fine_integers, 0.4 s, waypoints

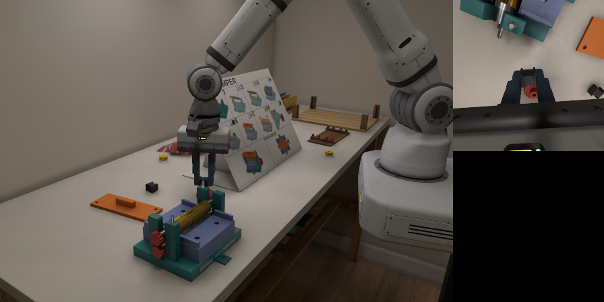R 517 213 82, 0 1 -100, 98 21 0, 21. Base. Camera 237 951 437, 28 -90 -34, -95 -30 2
51733,21342,8164,-19721,-24412,-115,2058,0,0,0

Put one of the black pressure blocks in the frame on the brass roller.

51350,22045,9962,-17693,-25904,-76,8,0,0,0
